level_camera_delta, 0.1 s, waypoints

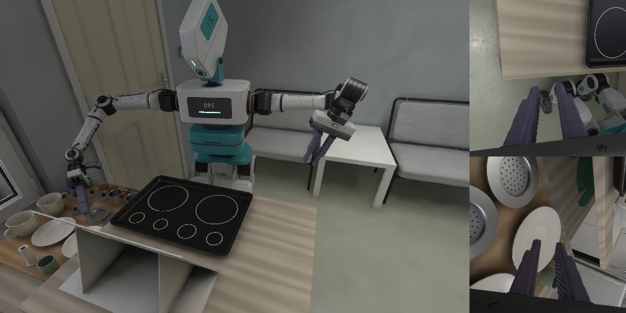R -636 676 735, 37 61 -70, 28 -79 -54, 21. L 253 433 705, -33 94 6, -93 -34 16, 24. Base. Camera 1438, -1 50 86, 100 3 0

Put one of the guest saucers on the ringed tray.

R484508501497517498500 L500500500 B500500500
